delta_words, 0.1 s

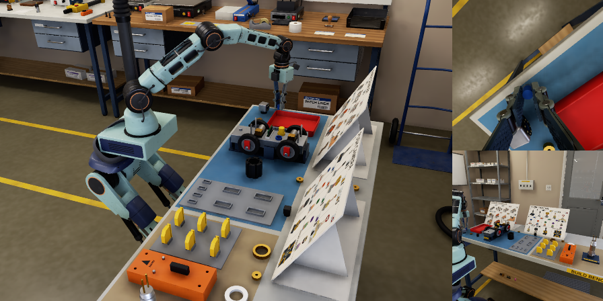R 223 816 1766, -1 100 0, 70 1 -72, 16. Base. Camera 848, -1 51 86, 100 3 0

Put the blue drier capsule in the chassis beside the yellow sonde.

R left 1 up 15 near 3 tipaway 0 close 16
